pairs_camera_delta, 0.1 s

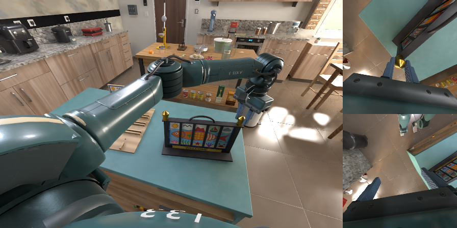R 362 115 123, 0 76 64, -83 -36 43, 110. L 277 19 529, -1 76 64, -43 -58 69, 27. Base. Head 34 40. Camera 585, 0 -76 -64

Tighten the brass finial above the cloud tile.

R: position x=+0 y=+0 z=+0 | L: position x=+1 y=+0 z=+0 rotation rx=+0.0 ry=+0.6 rz=+0.5 grip=-27 | base forward=+0 left=+0 turn_left=+0.0 | head pan=-0.1 tilt=+0.0
